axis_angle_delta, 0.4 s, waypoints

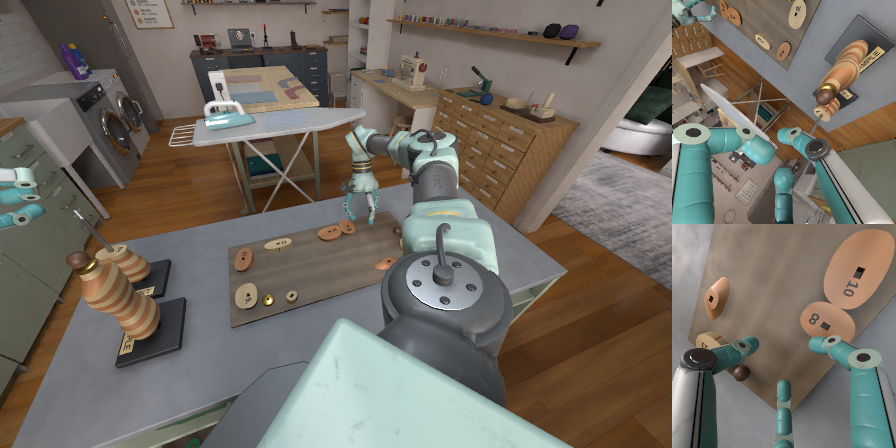R 308 -657 65, -27 24 -93, 70 -61 -36, 64, tips 0 -40 146, 35 20 146, -35 20 146. L 564 -83 385, 24 -60 -76, -28 71 -65, 9, tips 0 0 147, 17 -9 108, -16 -10 108. Base. Head -59 42. Camera 69 -75 597, 38 -63 -67, -85 -52 0

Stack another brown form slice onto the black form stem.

right position: 4.2 1.4 -0.1; rotation: -0.64 -0.66 0.39 0.5; gripper: 6.0; thumb: 0.0 0.1 0.0; index: 0.0 0.0 0.0; middle: 0.1 0.0 0.1
left position: 0.0 0.0 0.0; rotation: -0.77 -0.37 0.52 0.2; gripper: 1.0; thumb: 0.0 -0.1 0.0; index: 0.0 0.0 0.0; middle: 0.0 0.0 0.1
base: 0.0 0.0 0.0
